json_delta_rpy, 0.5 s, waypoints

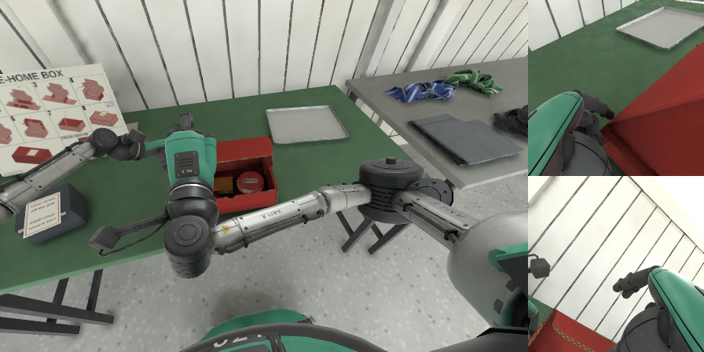R 433 64 275, 77 1 -64, 64 0 77, 87, tips 15 -3 125, 24 99 126, 6 99 125, -10 40 65, -22 39 59. L 587 134 76, -22 -45 -86, -89 45 0, 61, tips 15 5 124, 15 -98 125, 6 -43 74, -10 -40 66, -21 -39 60. Base. Head -11 46. Camera 112 -16 560, 62 -14 -77, -20 -98 2

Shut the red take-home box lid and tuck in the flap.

{"right": {"position": {"x": 16.2, "y": 0.7, "z": 24.8}, "rotation": {"roll": 0.1, "pitch": 12.8, "yaw": 0.2}, "grip": 0.80, "thumb": {"thumb_x": 0.1, "thumb_y": 2.8, "thumb_z": -0.8}, "index": {"index_x": -0.1, "index_y": -6.2, "index_z": -0.4}, "middle": {"middle_x": 0.0, "middle_y": -8.9, "middle_z": 0.0}, "ring": {"ring_x": 0.0, "ring_y": 0.5, "ring_z": 0.9}, "little": {"little_x": 0.1, "little_y": 0.0, "little_z": 1.4}}, "left": {"position": {"x": 0.3, "y": 0.0, "z": 0.0}, "thumb": {"thumb_x": 0.0, "thumb_y": 0.2, "thumb_z": 0.9}, "index": {"index_x": 0.6, "index_y": 0.5, "index_z": 0.4}, "middle": {"middle_x": 0.0, "middle_y": 0.0, "middle_z": 0.1}, "ring": {"ring_x": -0.1, "ring_y": 0.1, "ring_z": -0.1}, "little": {"little_x": 0.2, "little_y": 0.0, "little_z": 0.1}}, "base": {"forward": -0.1, "left": 0.0, "turn_left": 0.0}}
